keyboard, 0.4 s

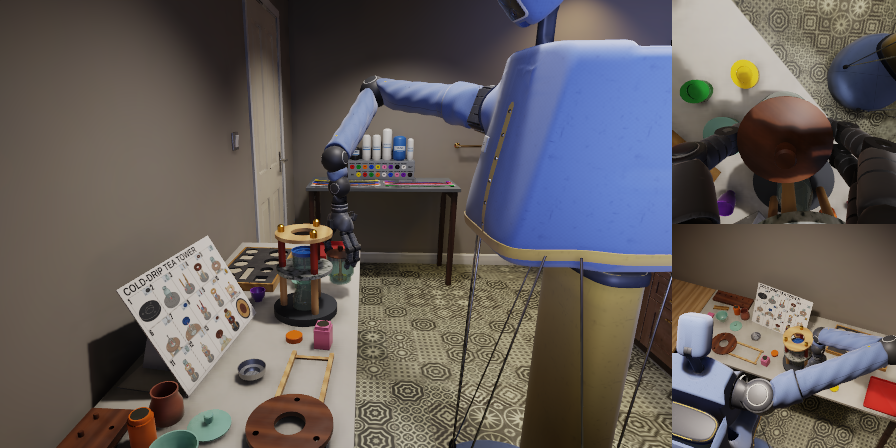R 11 529 1407, 0 100 0, 66 0 -75, 90, tips 0 -58 177, 15 55 178, -15 54 178. Base. Camera 661, 0 27 96, 100 1 0

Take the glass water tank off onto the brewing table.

> f36 x15
